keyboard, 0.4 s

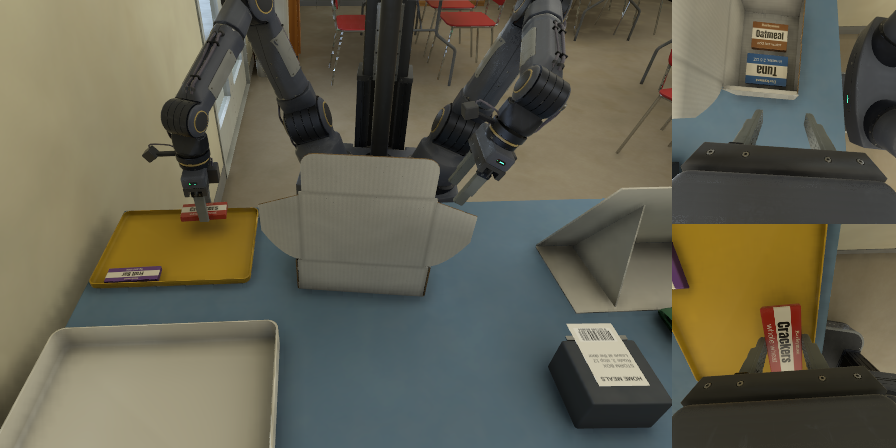R -291 610 795, 0 100 0, -13 0 99, 48. L 248 490 714, -44 90 3, 7 0 100, 60. Base. Camera 665, 1 63 77, 100 -1 0

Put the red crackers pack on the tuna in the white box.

R> d47 r66 s25 q24 x6
